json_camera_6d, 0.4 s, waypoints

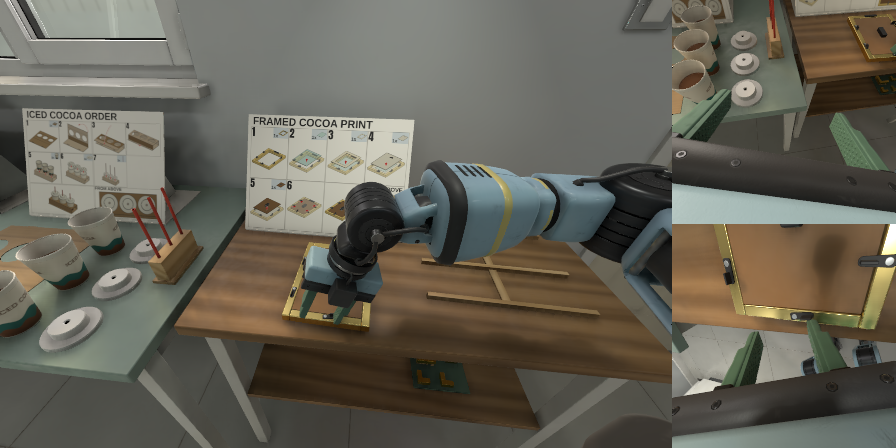R -25 151 448, -34 77 54, 94 26 22, 50. L -418 133 216, 22 -1 98, 91 37 -20, 110. Base. Camera 432, 0 -81 -58
{"right": {"position": [-0.025, 0.151, 0.448], "rotation": [-0.032, -0.581, 0.813, 0.940, 0.260, 0.222], "gripper": 0.050}, "left": {"position": [-0.418, 0.133, 0.216], "rotation": [0.357, -0.930, -0.091, 0.909, 0.368, -0.197], "gripper": 0.110}, "base": [0.000, 0.000, 0.000]}

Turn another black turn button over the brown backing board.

{"right": {"position": [-0.034, 0.141, 0.462], "rotation": [-0.033, -0.581, 0.813, 0.940, 0.259, 0.223], "gripper": 0.050}, "left": {"position": [-0.419, 0.133, 0.216], "rotation": [0.357, -0.930, -0.091, 0.909, 0.368, -0.197], "gripper": 0.110}, "base": [0.000, 0.000, 0.000]}
